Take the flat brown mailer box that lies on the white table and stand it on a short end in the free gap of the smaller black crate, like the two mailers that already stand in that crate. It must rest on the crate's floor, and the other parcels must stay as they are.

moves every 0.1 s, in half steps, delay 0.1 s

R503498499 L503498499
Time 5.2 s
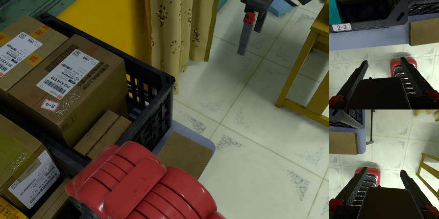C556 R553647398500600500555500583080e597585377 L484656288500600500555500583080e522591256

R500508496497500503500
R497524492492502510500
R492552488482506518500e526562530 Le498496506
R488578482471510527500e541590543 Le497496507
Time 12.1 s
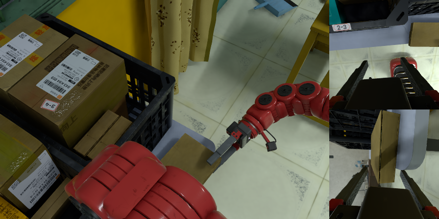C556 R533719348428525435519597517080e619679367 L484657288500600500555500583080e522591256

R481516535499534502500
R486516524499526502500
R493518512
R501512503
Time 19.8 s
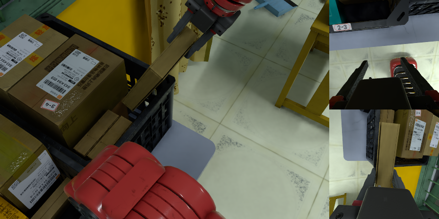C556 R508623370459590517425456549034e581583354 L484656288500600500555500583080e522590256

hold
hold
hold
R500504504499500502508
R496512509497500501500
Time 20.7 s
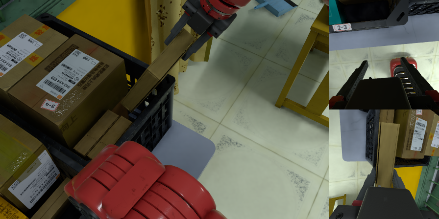C556 R507627372459590516425457550035e579586355 L484656288500600500555500583080e522590256

R472570521
R472576521e476546501
R472576521e472554499 Le498496504
R472576521e474550500 Le498492506
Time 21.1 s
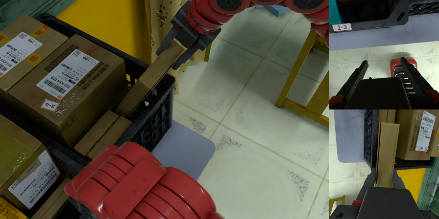C556 R502638375459590517425457550035e576593355 L484656288500600500555500583080e522591256

R470574520501500503500
R470574520502500505500e475544498
R469574522504500506500e474554496
R466572525505500509500e477556497 Le498496506
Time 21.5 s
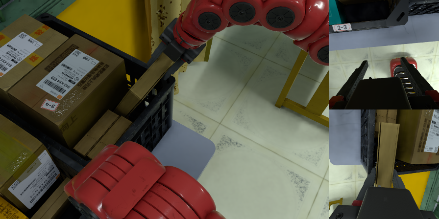C556 R496651378459590517425456550035e572600355 L484656288500600500555500583080e522591256

R463570526508500512508
R462570530509502515508
R463562528511502515508
R467556523511502515508
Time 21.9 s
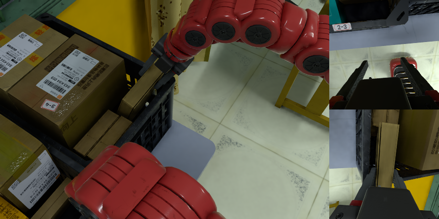C556 R492663381457589517425455549038e569607355 L484656288500600500555500583080e522591256

R475544518509502515508
R481532514508502512508
R489520511507500509508
R492510508505500509500
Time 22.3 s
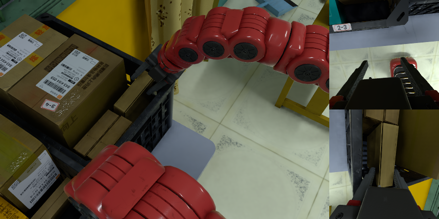C556 R486673385452585522429448547044e567612354 L484656288500600500555500583080e522590256

R497504503504500506508
R501500503
hold
hold
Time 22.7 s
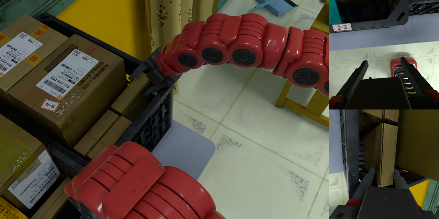C556 R485674386449583523430445546045e567614354 L484656288500600500555500583080e522590256

R504498500499500497510
R503498499499500497504
R506502496
R502500501501500503500
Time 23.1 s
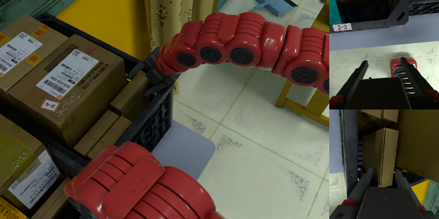C556 R484674386450584523430446546054e566612354 L484656288500600500555500583080e522590256

R495496507501500507500
R492498510503500508500
R490494509505500509500
R493480506
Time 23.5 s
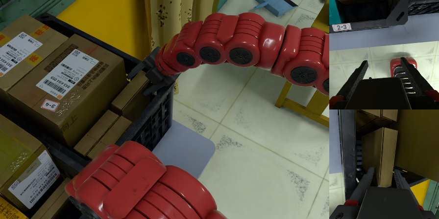C556 R483675387449583523431444546049e566613354 L484656288500600500555500583080e522591256

R497464501
R502450501
R505440498
R514430497
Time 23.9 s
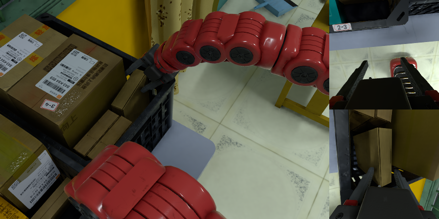C556 R482671388447581525432442545050e566611354 L484656288500600500555500583080e522590256

R524420490e519488506 Le498498504
R536410487
R540402482
R541396480
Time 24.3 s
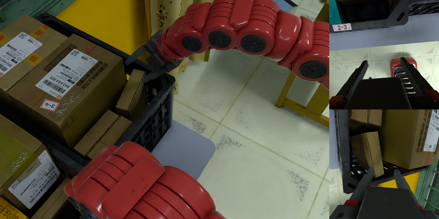C556 R485659387446581525433441545049e569610354 L484656288500600500555500583080e522590256

R541398480
R535410484
R530430486
R519456491
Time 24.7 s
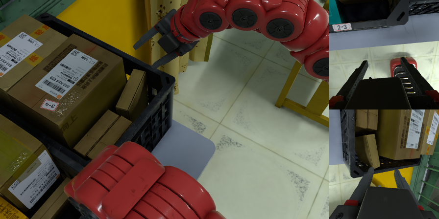C556 R491643384446580525433441545049e573606353 L484656288500600500555500583080e522590256

hold
R507492499
hold
hold
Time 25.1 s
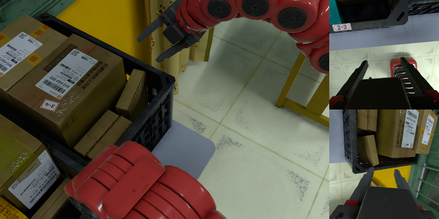C556 R493637383446580525433441545049e573603353 L484656288500600500555500583080e522590256

hold
R505522487499500497531
R509548473496500494500
R512580455493500491500
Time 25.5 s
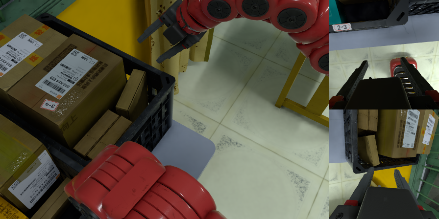C556 R493638382447581525432441545049e573603353 L484656288500600500555500583080e522590256

R514598445490500487500
R514610439491500485500
R514616439491500485500
R513616443491500485500
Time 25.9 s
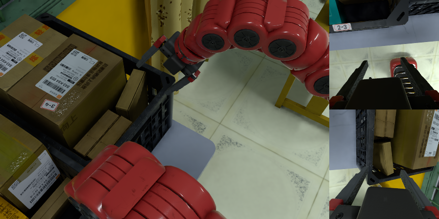C556 R495655373453586521428449548080e572613348 L484656288500600500555500583080e522590256

R509616452491500485500
R503598471492500488500
R498576488493500491500
R493548501
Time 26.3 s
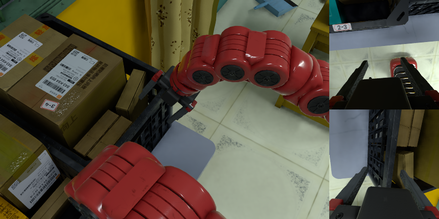C556 R496672366459590517425457550080e571622344 L484656288500600500555500583080e522590256

R488524508
R490510509
R489500511
R491498507
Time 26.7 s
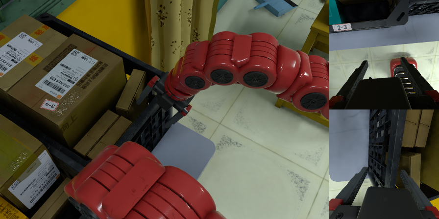C556 R494679367462591515424459551080e569622346 L484656288500600500555500583080e522590256

R492498510
R492494508
R495494507
hold
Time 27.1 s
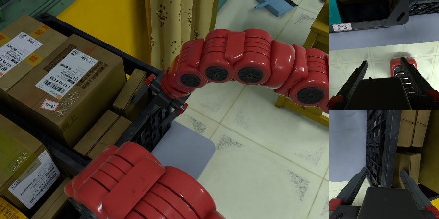C556 R492679368461591515424459551080e567619347 L484656288500600500555500583080e522590256

hold
hold
hold
hold
hold
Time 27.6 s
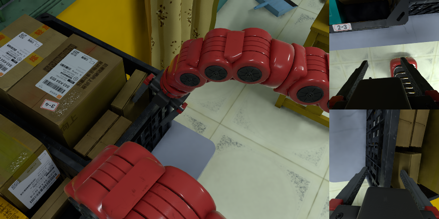C556 R491679369461591515424459551080e567618347 L484656288500600500555500583080e522590256

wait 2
R508496497
R513490495
R521472491
R524448488
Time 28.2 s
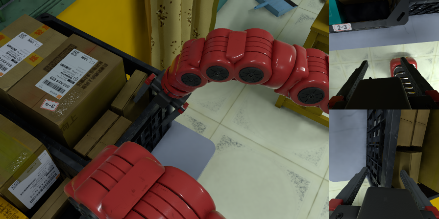C556 R493678368461591515424459551080e568619347 L484656288500600500555500583080e522590256

R533416494
R538394498502500501500
R543378507502500501500e524434514
R546374508e536408532
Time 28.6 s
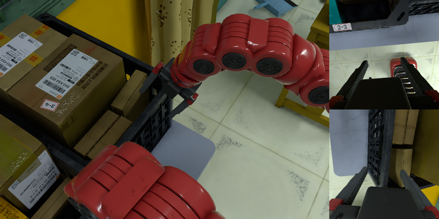C556 R497665367460590516425458551080e571618346 L484656288500600500555500583080e522590256

R552374511502500501500e546394545
R561380510502500501500e547410537
R556394506e537432522
R547420502e522458515
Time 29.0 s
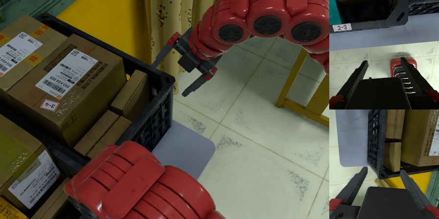C556 R505645369459590517425456550080e578604351 L484656288500600500555500583080e522591256

R530454501e510472508
R514476502
hold
R504494500500498500500
